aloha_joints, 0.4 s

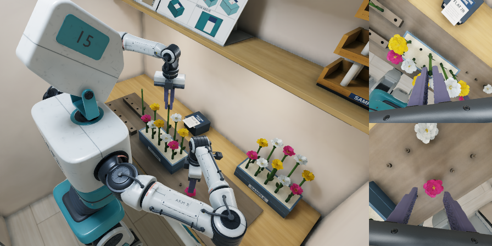R joints 102 71 -103 132 91 -86 108, 332 -277 101, 0 0 -100, -74 -67 0, 58. L joints 127 11 -104 81 -54 90 -72, 437 11 299, 0 -1 -100, 67 -74 1, 11. Torso joints 398. Base. Camera -105 -583 945, 55 49 -68, 72 -69 9
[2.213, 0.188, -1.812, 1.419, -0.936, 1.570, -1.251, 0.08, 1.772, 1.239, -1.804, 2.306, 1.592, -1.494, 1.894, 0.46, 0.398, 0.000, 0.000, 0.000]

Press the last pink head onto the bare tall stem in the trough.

[2.211, 0.188, -1.813, 1.418, -0.937, 1.570, -1.253, 0.06, 1.737, 1.278, -1.826, 2.318, 1.540, -1.468, 1.871, 0.46, 0.398, 0.000, 0.000, 0.000]
